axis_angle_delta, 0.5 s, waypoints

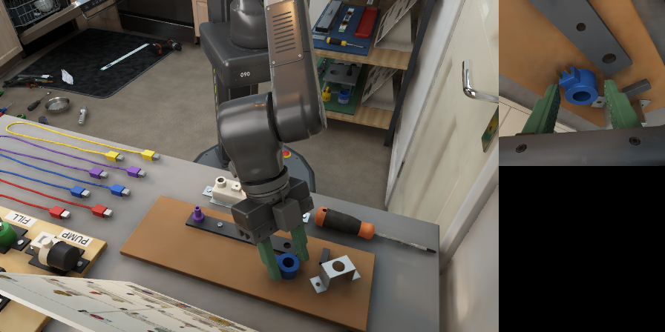R 769 -206 34, 42 13 -90, -30 95 0, 46. Camera 1055 -367 527, -70 24 -67, 33 94 0

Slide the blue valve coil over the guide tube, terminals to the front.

position: -0.1 0.0 1.1; rotation: 0.07 0.10 -0.99 1.0; gripper: 2.8
